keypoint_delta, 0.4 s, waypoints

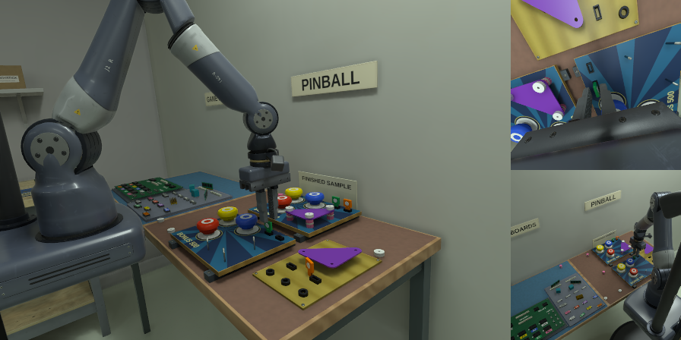R 9 251 675, 0 100 0, -82 0 -57, 17. Base. Camera 312, -2 21 98, 100 9 0

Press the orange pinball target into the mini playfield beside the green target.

R563484362505500491495500512
